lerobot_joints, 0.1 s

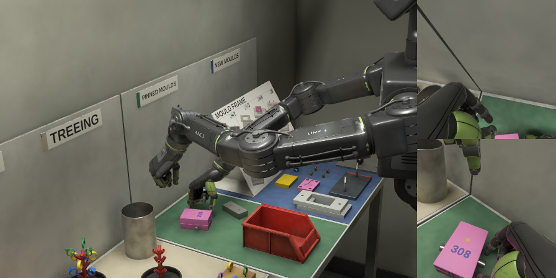R joints 66 23 -93 71 53 -36 69, 592 -28 20, -9 38 -92, 100 5 -8, 16, tips 15 26 124, 15 69 125, 7 44 68, -10 42 61, -21 39 55. L joints 77 12 -77 53 61 -68 72, 657 39 147, -15 -38 -91, -89 -35 29, 0, tips 15 -37 125, 16 -56 126, 6 -43 74, -10 -40 66, -21 -39 59. Torso joints 467. Base. Camera 125 1388 847, 27 -89 -37, -96 -28 -4
{"right_j1.pos": 66.4, "right_j2.pos": 22.9, "right_j3.pos": -93.1, "right_j4.pos": 70.7, "right_j5.pos": 52.9, "right_j6.pos": -36.2, "right_j7.pos": 69.5, "right_grip.pos": 17, "right_thumb_x.pos": 15.4, "right_thumb_y.pos": 25.6, "right_thumb_z.pos": 124.0, "right_index_x.pos": 14.8, "right_index_y.pos": 69.3, "right_index_z.pos": 125.1, "right_middle_x.pos": 6.6, "right_middle_y.pos": 44.0, "right_middle_z.pos": 67.7, "right_ring_x.pos": -10.1, "right_ring_y.pos": 41.7, "right_ring_z.pos": 60.8, "right_little_x.pos": -21.3, "right_little_y.pos": 39.1, "right_little_z.pos": 55.1, "left_j1.pos": 77.1, "left_j2.pos": 11.5, "left_j3.pos": -77.3, "left_j4.pos": 53.4, "left_j5.pos": 61.4, "left_j6.pos": -68.3, "left_j7.pos": 72.3, "left_grip.pos": 0, "left_thumb_x.pos": 15.3, "left_thumb_y.pos": -37.2, "left_thumb_z.pos": 124.5, "left_index_x.pos": 16.1, "left_index_y.pos": -56.3, "left_index_z.pos": 125.7, "left_middle_x.pos": 6.3, "left_middle_y.pos": -43.3, "left_middle_z.pos": 74.5, "left_ring_x.pos": -9.5, "left_ring_y.pos": -39.9, "left_ring_z.pos": 65.8, "left_little_x.pos": -21.1, "left_little_y.pos": -39.3, "left_little_z.pos": 59.3, "t1.pos": 467.4, "forward.pos": 0.0, "left.pos": 0.0, "turn_left.pos": 0.0}

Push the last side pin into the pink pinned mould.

{"right_j1.pos": 66.5, "right_j2.pos": 23.3, "right_j3.pos": -93.1, "right_j4.pos": 70.5, "right_j5.pos": 53.6, "right_j6.pos": -35.8, "right_j7.pos": 68.6, "right_grip.pos": 17, "right_thumb_x.pos": 15.0, "right_thumb_y.pos": 25.8, "right_thumb_z.pos": 124.0, "right_index_x.pos": 14.8, "right_index_y.pos": 68.3, "right_index_z.pos": 125.1, "right_middle_x.pos": 6.6, "right_middle_y.pos": 45.0, "right_middle_z.pos": 71.7, "right_ring_x.pos": -10.1, "right_ring_y.pos": 41.7, "right_ring_z.pos": 63.8, "right_little_x.pos": -21.3, "right_little_y.pos": 40.1, "right_little_z.pos": 58.1, "left_j1.pos": 77.1, "left_j2.pos": 11.5, "left_j3.pos": -77.3, "left_j4.pos": 53.4, "left_j5.pos": 61.4, "left_j6.pos": -68.3, "left_j7.pos": 72.3, "left_grip.pos": 0, "left_thumb_x.pos": 15.2, "left_thumb_y.pos": -37.3, "left_thumb_z.pos": 124.5, "left_index_x.pos": 15.3, "left_index_y.pos": -56.1, "left_index_z.pos": 125.9, "left_middle_x.pos": 6.3, "left_middle_y.pos": -43.3, "left_middle_z.pos": 74.7, "left_ring_x.pos": -9.6, "left_ring_y.pos": -39.9, "left_ring_z.pos": 65.9, "left_little_x.pos": -20.9, "left_little_y.pos": -39.3, "left_little_z.pos": 59.3, "t1.pos": 467.4, "forward.pos": 0.0, "left.pos": 0.0, "turn_left.pos": 0.0}
